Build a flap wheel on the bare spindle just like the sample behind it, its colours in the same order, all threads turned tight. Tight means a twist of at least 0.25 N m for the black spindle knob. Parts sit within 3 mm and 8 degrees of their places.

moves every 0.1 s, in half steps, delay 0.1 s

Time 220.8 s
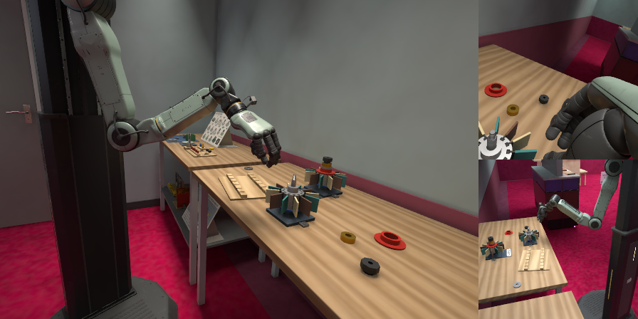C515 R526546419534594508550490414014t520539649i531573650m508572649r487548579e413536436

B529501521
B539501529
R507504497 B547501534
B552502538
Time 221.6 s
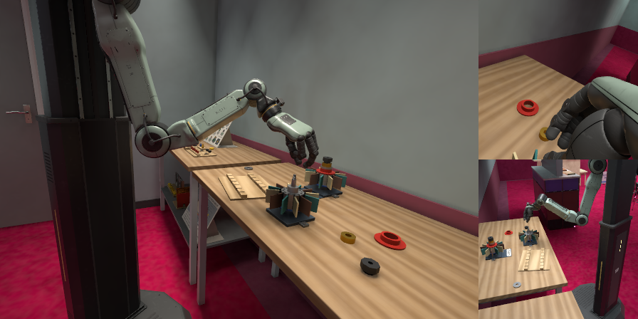C515 R560546425531594515566490425014t520539649i531573650m508572649r487548579e446536419

B535501524
B524501518
R495496501 B512500509
hold
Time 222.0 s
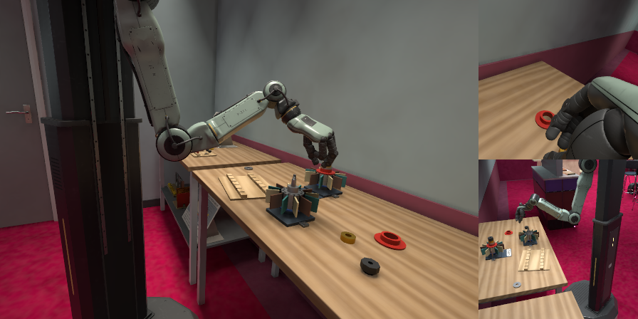C515 R571546429530594517571490430014t520539649i531573650m508572649r487548579e456536416

hold
hold
hold
hold
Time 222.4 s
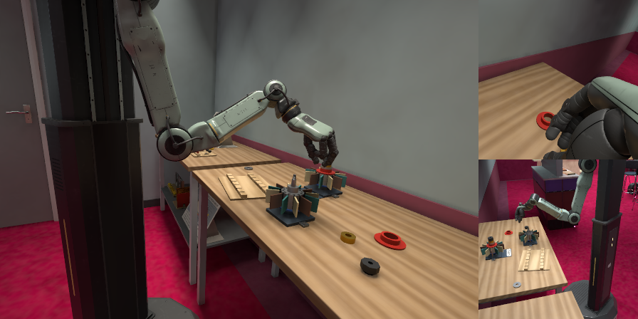C515 R571545429530594517571490430014t520539649i531573650m508572649r487548579e456536416

hold
hold
hold
Rt500498500i500503501m500499500
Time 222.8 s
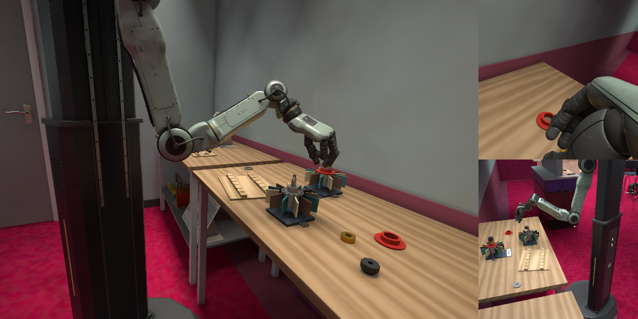C515 R571545429530594517571490430014t520539649i531573650m508572649r487548579e456536416

Rt499486503i498517504m499491493
Rt499468503i497533503m498479469
Rt500458499i494542498m499483453
Rt501463496i491534495m501492458
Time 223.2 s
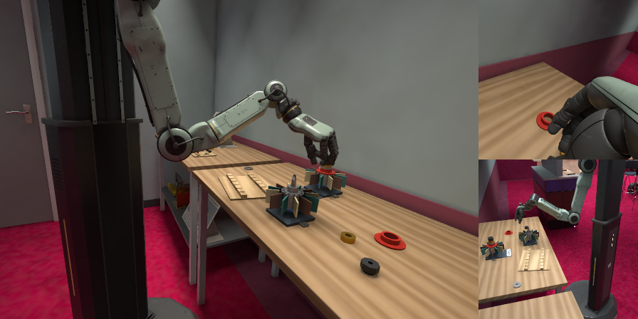C515 R571546429530594517571490430041t519517652i529599654m506555627r487548579e456536416

Rm501501473
Ri495507498
Rm500500495
hold
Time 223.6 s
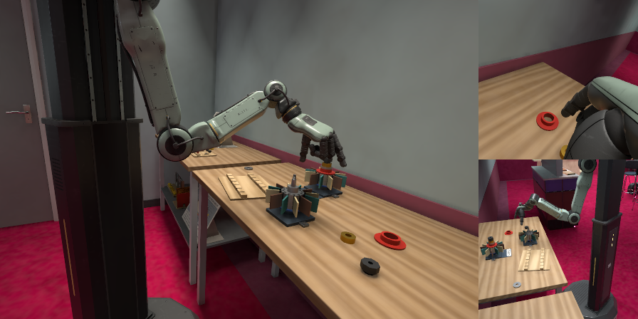C515 R571546429530594517571490430082t520488648i520626648m508553590r487548579e456536416

hold
hold
hold
R513504489500498500500t500507501i500497501
R528512480502496501500t500510501i500493501
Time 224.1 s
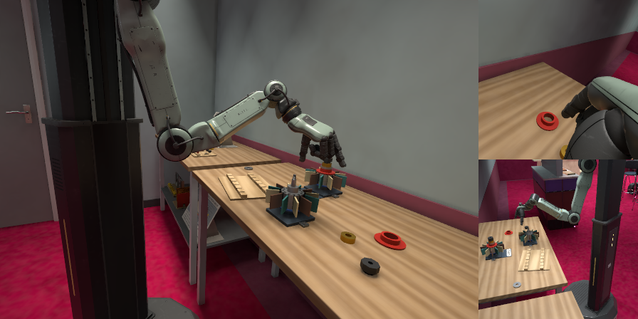C515 R571546429530594517571490430081t520488648i520623649m508552590r487548579e457535416

R539522474502496501500t500512501i500491501
R545532468502496501500t500511500i500490500
R548540466502494501500t500511500i500491500
R549544464502494501500t500510499i500490499
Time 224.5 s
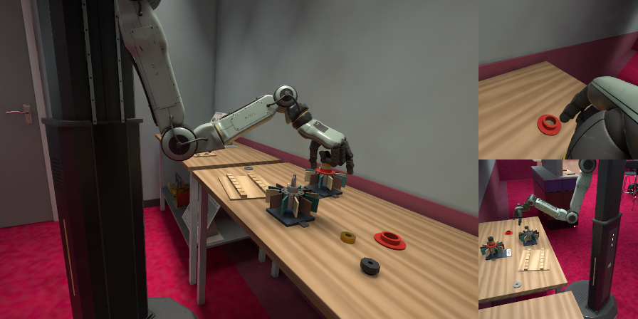C515 R580552423528594519573492433059t520503649i520611650m508552590r487548579e462534414

R549546464502494501500t500509495i500490495
R551546465503494499500t501510488i500490490
R552546464503494499500t501510484i501491486
R550548463502494501500t501505490i501496492
